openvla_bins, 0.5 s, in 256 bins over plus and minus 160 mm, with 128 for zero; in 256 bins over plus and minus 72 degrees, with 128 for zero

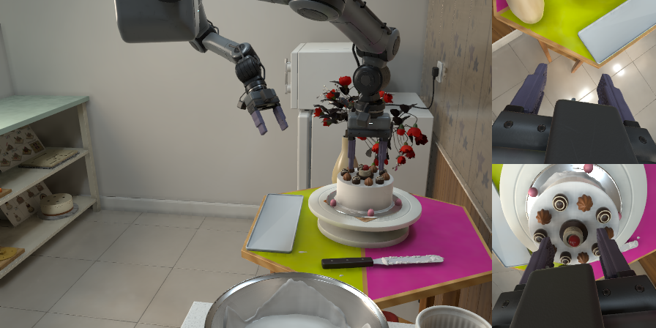R 293 -1 1117, 3 94 33, 98 4 -20, 60. L 86 -113 1421, 38 90 -22, -82 21 -52, 70. Base. Camera 553, -3 -94 -33

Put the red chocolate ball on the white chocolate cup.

113 88 96 128 134 130 162 128 128 128 128 128 128 191 128 128 128
